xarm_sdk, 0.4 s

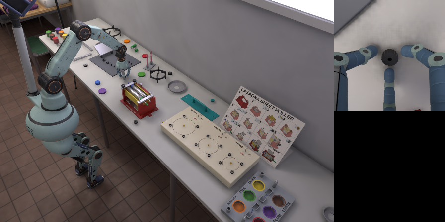R 514 -7 19, 0 0 -100, 42 -91 0, 42, tips 0 -29 147, 25 14 147, -25 15 147. Base. Camera -436 -1447 1250, 51 51 -69, 71 -70 0
arm.set_servo_cartesian([514.1, -7.1, 19.0, 179.9, 0.0, 25.1])
arm.set_gripper_position(250)
arm.move_thumb(0.0, -28.9, 146.7)
arm.move_index(24.9, 14.4, 146.9)
arm.move_middle(-25.1, 14.7, 146.7)
base.move(0.0, 0.0, 0.0)

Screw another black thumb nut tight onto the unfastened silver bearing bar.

arm.set_servo_cartesian([514.2, -7.1, 19.2, 179.9, 0.0, 25.1])
arm.set_gripper_position(168)
arm.move_thumb(0.0, -21.5, 146.8)
arm.move_index(17.9, 10.3, 146.9)
arm.move_middle(-19.0, 10.5, 146.7)
